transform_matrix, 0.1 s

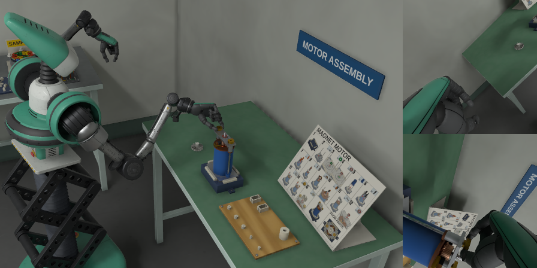R 542 -452 230, -5 -94 -33, 100 -5 -1, 8, tips 15 31 124, 15 63 125, 7 45 63, -10 42 57, -22 41 51. L 410 183 338, -1 0 -100, -91 42 1, 8, tips 15 -31 124, 15 -63 126, 7 -44 74, -10 -40 66, -22 -39 59. Base. Camera -489 -1546 1161, 55 64 -54, 77 -63 3
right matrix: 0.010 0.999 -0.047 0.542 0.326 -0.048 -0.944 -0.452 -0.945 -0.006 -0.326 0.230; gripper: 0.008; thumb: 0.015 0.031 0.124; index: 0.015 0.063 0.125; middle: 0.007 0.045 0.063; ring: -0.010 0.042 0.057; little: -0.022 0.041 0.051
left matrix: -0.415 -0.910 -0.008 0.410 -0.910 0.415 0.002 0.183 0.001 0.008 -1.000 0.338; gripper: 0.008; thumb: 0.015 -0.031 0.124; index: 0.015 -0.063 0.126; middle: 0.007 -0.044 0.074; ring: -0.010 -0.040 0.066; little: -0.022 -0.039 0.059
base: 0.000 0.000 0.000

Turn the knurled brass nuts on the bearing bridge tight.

right matrix: 0.030 0.994 -0.105 0.542 0.324 -0.109 -0.940 -0.453 -0.945 -0.006 -0.326 0.230; gripper: 0.000; thumb: 0.020 0.071 0.103; index: 0.024 0.022 0.101; middle: 0.006 0.045 0.063; little: -0.021 0.041 0.051
left gripper: 0.007; index: 0.015 -0.062 0.125; little: -0.021 -0.039 0.059
